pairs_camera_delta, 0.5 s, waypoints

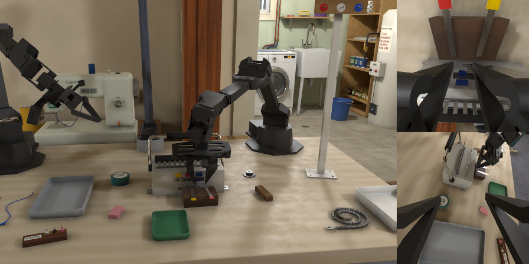R -274 -34 981, 73 63 26, 33 1 -94, 66. L 4 127 996, -4 85 52, -99 3 -12, 28. Camera 470, 1 -96 -30

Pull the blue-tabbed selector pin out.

R: position x=+0 y=+0 z=+0 | L: position x=+0 y=+0 z=+7
